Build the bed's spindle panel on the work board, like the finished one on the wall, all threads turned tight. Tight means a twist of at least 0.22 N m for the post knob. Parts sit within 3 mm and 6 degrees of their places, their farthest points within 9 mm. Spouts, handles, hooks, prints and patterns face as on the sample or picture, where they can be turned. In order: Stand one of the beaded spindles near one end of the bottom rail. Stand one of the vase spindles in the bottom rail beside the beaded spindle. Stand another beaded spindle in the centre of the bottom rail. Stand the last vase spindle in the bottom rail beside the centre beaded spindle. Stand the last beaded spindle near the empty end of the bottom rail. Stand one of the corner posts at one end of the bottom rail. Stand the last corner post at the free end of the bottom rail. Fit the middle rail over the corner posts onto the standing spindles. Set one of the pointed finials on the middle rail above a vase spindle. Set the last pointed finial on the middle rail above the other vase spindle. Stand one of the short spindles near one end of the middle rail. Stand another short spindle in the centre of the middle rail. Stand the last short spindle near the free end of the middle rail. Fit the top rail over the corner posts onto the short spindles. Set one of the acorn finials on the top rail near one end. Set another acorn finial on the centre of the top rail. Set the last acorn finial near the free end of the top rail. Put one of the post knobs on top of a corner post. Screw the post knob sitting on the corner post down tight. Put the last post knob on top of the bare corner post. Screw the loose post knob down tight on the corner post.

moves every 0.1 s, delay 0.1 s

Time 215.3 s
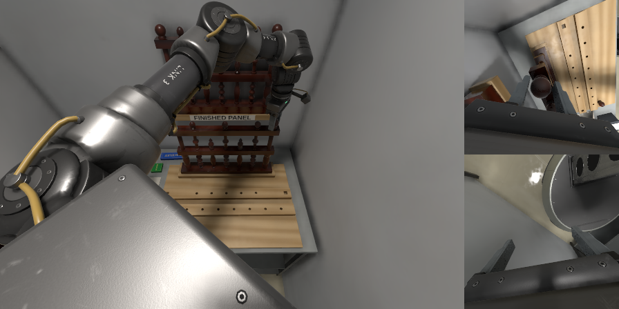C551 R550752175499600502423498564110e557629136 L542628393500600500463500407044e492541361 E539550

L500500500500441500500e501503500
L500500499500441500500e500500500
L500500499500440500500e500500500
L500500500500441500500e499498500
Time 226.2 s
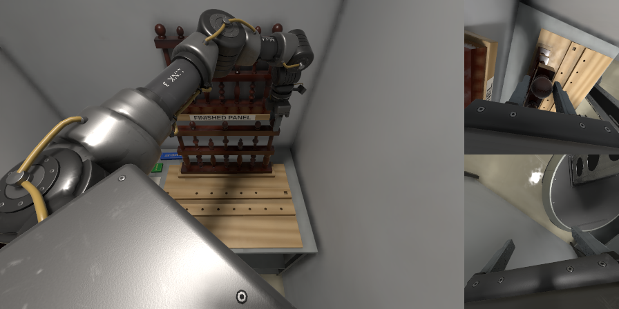C551 R550752175499600502423498564110e557629136 L542628393500600500533500406044e492543361 E539550

L500500500500440500500e499497500
L500499500500440500500
L500500500500440500500
L500501500500448500486
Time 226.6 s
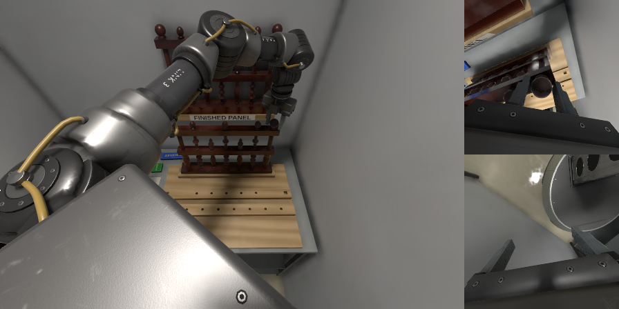C551 R550752175499600502423498564110e557629136 L542628393499600500592501460044e492544361 E539550

L500500500500486500500
L500500500500529500500e498492500
L500499500500554500500
L500499499500559500500
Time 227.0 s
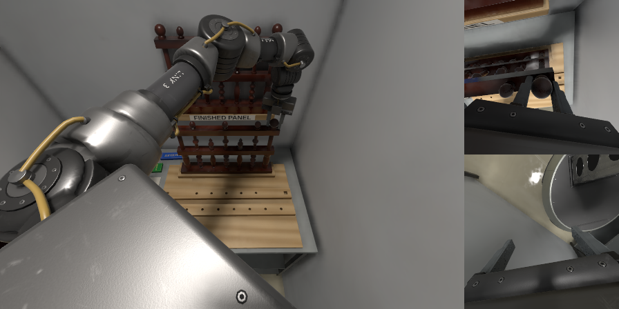C551 R550752175499600502423498564110e557629136 L542629393500600500584500445035e492543361 E539550

L500499499500559500500
L500499500500560500500
L500499500500559500500
L500499500500559500500
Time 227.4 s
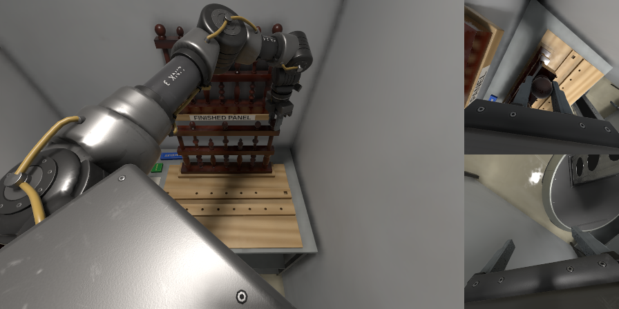C551 R550752175499600502423498564110e557629136 L542629393500600500518500402035e492539360 E539550

L500499499500560500500e501496499
L500499500500560501500e502500499
L500499500500560501500e501503500
L500499500500556500500
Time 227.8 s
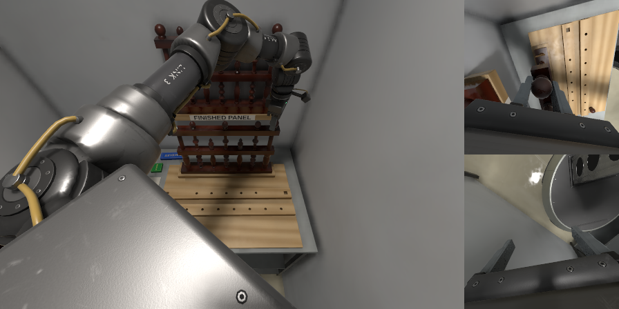C551 R550752175499600502423498564110e557629135 L542629393500600501440500420035e493538360 E539550

L499499499499537500500
hold
L499499499500503500500
hold
